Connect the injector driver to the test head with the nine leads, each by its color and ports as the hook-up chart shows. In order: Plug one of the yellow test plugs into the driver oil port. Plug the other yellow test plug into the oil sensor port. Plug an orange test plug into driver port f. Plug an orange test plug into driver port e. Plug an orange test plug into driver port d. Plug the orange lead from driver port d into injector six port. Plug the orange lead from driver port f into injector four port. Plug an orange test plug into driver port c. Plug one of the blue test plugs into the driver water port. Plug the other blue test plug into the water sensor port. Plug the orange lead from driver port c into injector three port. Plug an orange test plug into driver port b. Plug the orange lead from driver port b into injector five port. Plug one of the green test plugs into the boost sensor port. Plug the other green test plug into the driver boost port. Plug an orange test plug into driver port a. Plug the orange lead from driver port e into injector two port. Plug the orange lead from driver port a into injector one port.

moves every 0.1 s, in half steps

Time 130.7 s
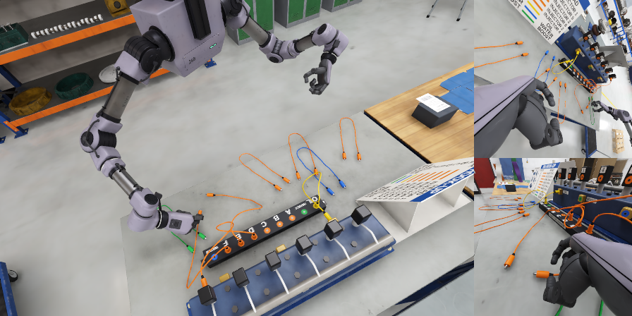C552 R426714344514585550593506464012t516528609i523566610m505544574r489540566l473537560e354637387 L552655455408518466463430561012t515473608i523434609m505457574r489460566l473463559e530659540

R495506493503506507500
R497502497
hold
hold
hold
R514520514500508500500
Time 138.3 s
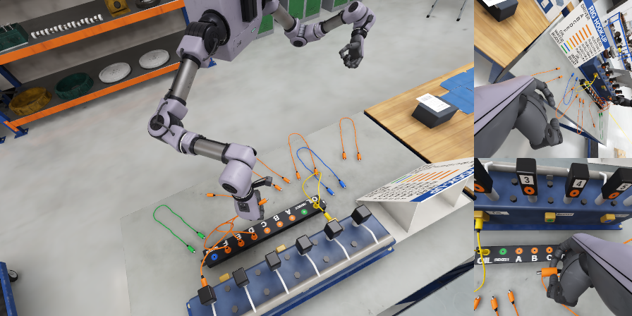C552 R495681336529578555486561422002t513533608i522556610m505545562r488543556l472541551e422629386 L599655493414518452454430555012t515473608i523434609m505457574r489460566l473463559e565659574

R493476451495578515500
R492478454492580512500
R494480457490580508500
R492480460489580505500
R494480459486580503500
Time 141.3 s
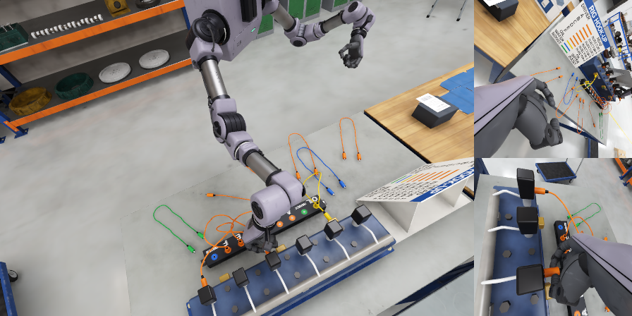C552 R498679298541588475413546520000t510536607i522556609m505545562r488543556l472541551e476632383 L599655494414518452454430555012t515473608i523434609m505457574r489460566l473463559e565659574

R513494484503510503500t508517492i498482488
R511492485t509518490i498480486
R508494488
Rt510517491
hold
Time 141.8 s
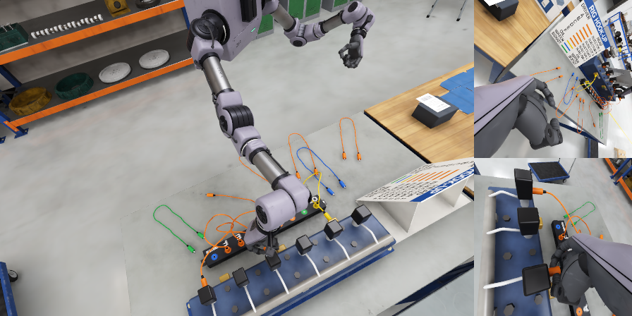C552 R498679297538589475414544525000t509537606i522556609m505545562r488543556l472541551e482626382 L599655494414518452455430555012t515473608i523434609m505457574r489460566l473463559e565659574

hold
R502498495492488497500t506509496i499489494
R497500499486476493500t500500499i500499500
R495500504489478494500t500499500i500501500
R498502505
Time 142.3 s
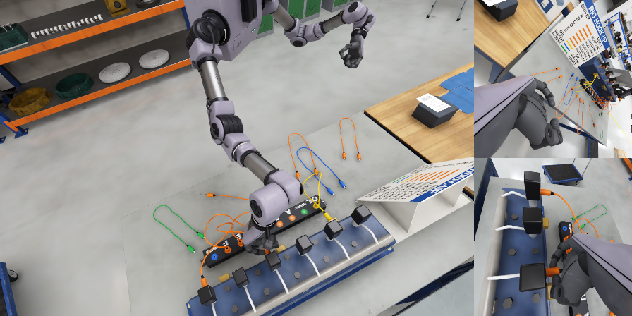C552 R498678297544586474413548511002t508535607i522557610m505545562r488543556l472541551e472636384 L599655493414518452454430555012t515473608i523434609m505457574r489460566l473463559e565659574

Rt500500499
Ri500501500
Rt500495501i500505500m500500501
Rt504491501i501509500m500499505r500498504l500498504
Rt507491502m500499506r500499505l500499504
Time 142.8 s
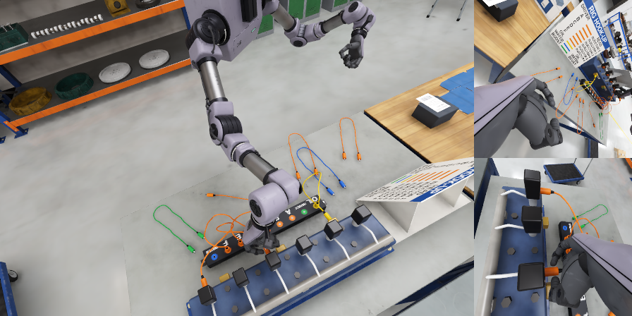C552 R498679298545586475413548511011t510528607i522564610m505544565r488542558l472540553e471637384 L599655493414518452454430555012t515473608i523434609m505457574r489460566l473463559e565659574

Rt506496501i501504500m500500506r500499505l500499504
Rt503500501m500500506r500499505l500499504
R497498499i500499500m500500505r500499504l500499504
Rt501501500m500499504r500498504l500499503
Rl500499502
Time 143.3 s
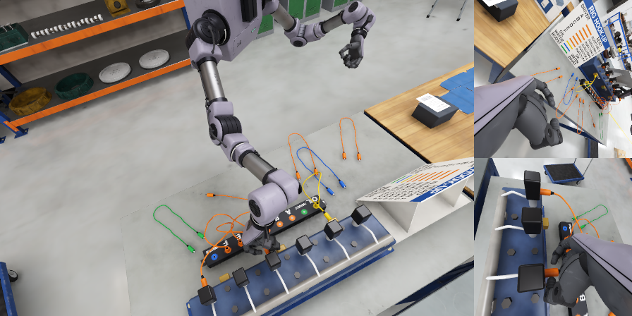C552 R498679297545586474413548510013t515527609i523566610m505543574r489540565l473538559e471637384 L599655493414518452454430555012t515473608i523434609m505457574r489460566l473463559e565659574

hold
hold
R487476499
R472452500498498501500
R475446519489488511500
R491458547481476523500
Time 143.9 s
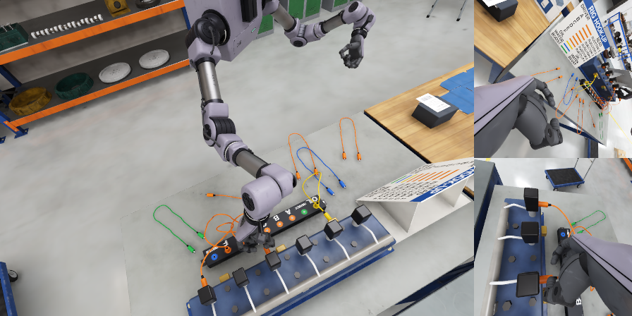C552 R494670299543586473411546506013t516527608i523566610m505543574r489540566l473538559e464638384 L599655493414518452454430555012t515473608i523434609m505457574r489460566l473463559e565659574

R521492578472468533500
R541518600465462536500
R546540609470468527500
R539550613475476519500
R532554610483482511500
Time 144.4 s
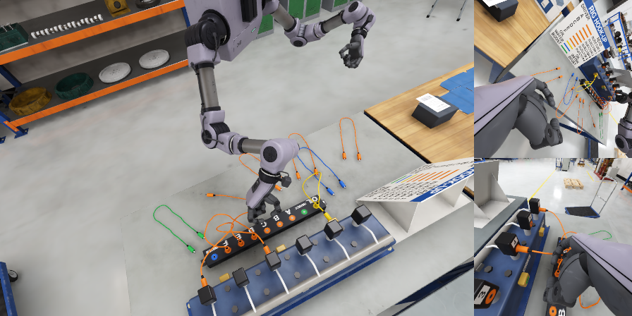C552 R501675323530587460406519472013t516527608i523566610m505543574r489540566l473538559e457660402 L599655493414519452454430555012t515473608i523434609m505457574r489460566l473463559e565659574

R529558614488484507500
R525562611490486502500
R520562608491490499500
R515564606495490498500
R514566604497490499500
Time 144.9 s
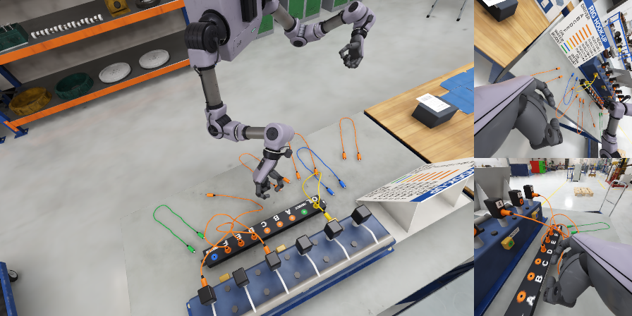C552 R507690352533583455410514459013t516527608i523566610m505543574r489540566l473538559e456676433 L599655493414519452454430555012t515473608i523434609m505457574r489460566l473463559e565659574

R512572603498490501500
R513574596499492503500
R515570580500490504500
R516564565500488506500
R514550546500490506500
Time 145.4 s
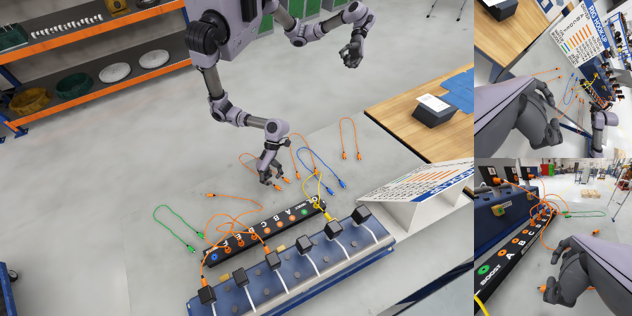C552 R510709375533584457413510451013t516527608i523566610m505543574r489540566l473538559e457679462 L599655493414519452454430555012t515473608i523434609m505457574r489460566l473463559e565659574

R511538532502492504500
R507522517501496502500
R503512507501498502500
hold
hold
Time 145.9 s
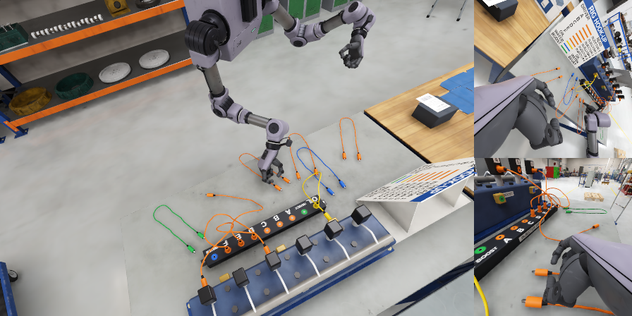C552 R512715380533585459415508448013t516527608i523566610m505543574r489540566l473538559e458679467 L599655493414518452454430555012t515473608i523434609m505457574r489460566l473463559e565659574

R500500500
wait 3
R500508489500488500500
R502518478500478500500
R500522474500474500500
R501522476500474500500
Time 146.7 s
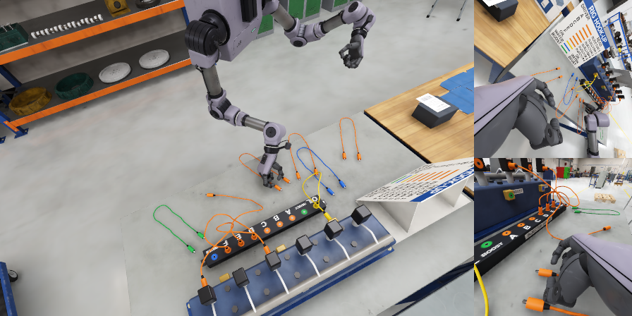C552 R513718377538585464422508438013t516527608i523566610m505543574r489540566l473538559e453679464 L599655493414518452454430555012t515473608i523434609m505457574r489460566l473463559e565659574

R502524484
R501524491500494500500
R500522496
R499516498
R500510500
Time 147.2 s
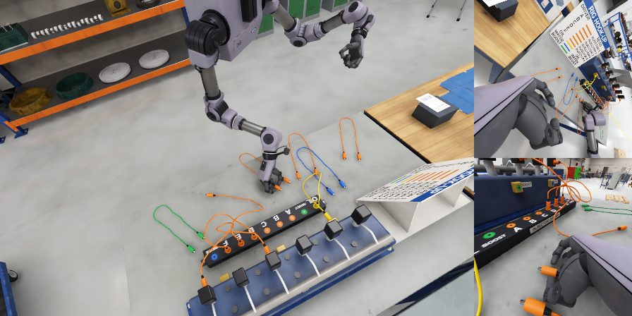C552 R513723374540585467427508432013t516527608i523566610m505543574r489540566l473538559e451679461 L599655493414518452454430555012t515473608i523434609m505457574r489460566l473463559e565659574

hold
R500502500
Rt500501500i500498500
Rt500504500i500495500
hold
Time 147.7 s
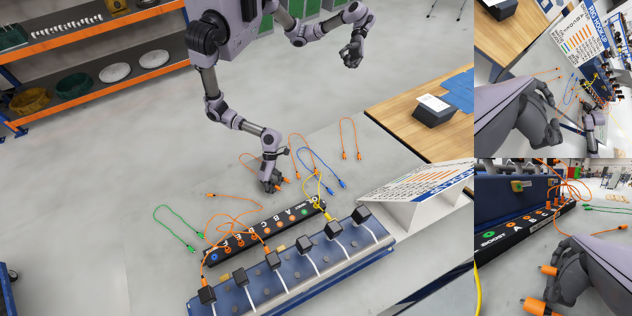C552 R513724374540585467427508432009t516529608i522562610m505543574r489540566l473538559e451679461 L599655493414518452454430555012t515473608i523434609m505457574r489460566l473463559e565659574

Ri500495500
Rt499502500i499495500
Rt499502500i499495500
Rt499498501i500499500
Rt500506498i499494496m500500499r500500499l500500499
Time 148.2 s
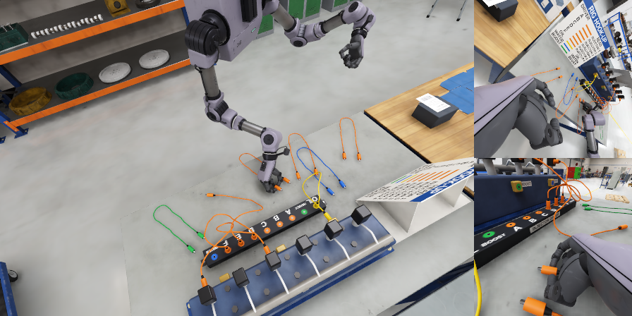C552 R513724374540585467427508432005t516531608i522558610m505543574r489540566l473538559e451679461 L599655493414518452454430555012t515473608i523434609m505457574r489460566l473463559e565659574

Rt502514494i499487491m500500497r500500497l500500497
Rt503520490i499482487
Rt502516493i499485491m500500497r500500497
Rt502511496i499489494m500500497r500500497l500500498
Rm500500497l500500498
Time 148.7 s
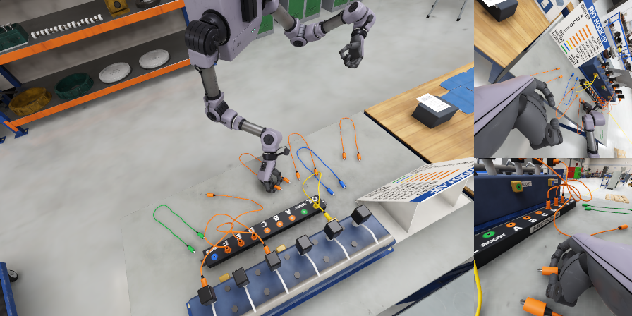C552 R513724374540585467427508432002t514533607i522556609m505543569r489540561l473538556e451679461 L599655493414518452454430555012t515473608i523434609m505457574r489460566l473463559e565659574

Rt503513495i499487493m500500497r500500497l500500498
Rt503515493i499485491m500500497r500501497l500501498
R499498503t504518491i499482488m500500497l500501498
R500474504500502500500t504520490i498481487m500500497r500501498l500501498
R497442503500500500500t505518491i499483489m500500497r500501498l500501498
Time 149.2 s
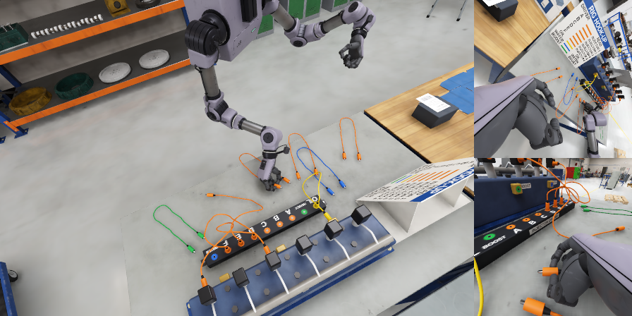C552 R513720375540585466427508433001t512534607i522555609m505543565r488541557l473539553e451679462 L599655493414518452454430555012t515473608i523434609m505457574r489460566l473463559e565659574

R493412492494488507500t505514494i499487492r500501498l500501498
R485400478487474516500t504509497i499491496m500501498r500501498l500501498
R483414459477458529500t504510496i499490495r500501499l500501499
R485440448471448540500t504511495i499489494m500502499r500501499
R487456441466444548500t504512494i499488492m500501500r500501500
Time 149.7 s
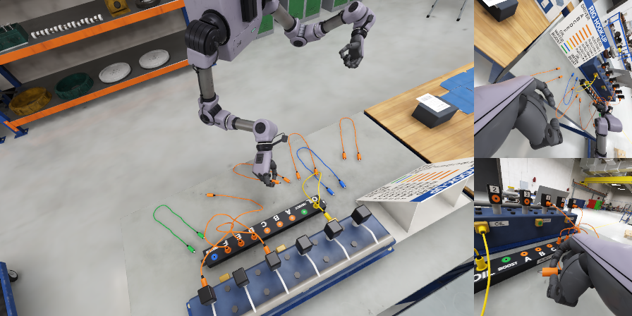C552 R509699366531588463455479413002t513533608i522555610m505545562r488543555l472540551e443678456 L599655493414518452454430555012t515473608i523434609m505457574r489460566l473463559e565659574

R487466442466446550500t504513494
R488472444467448552500
R491474445466448555500
R492476447468452554500i499488493
R490478450467454557500
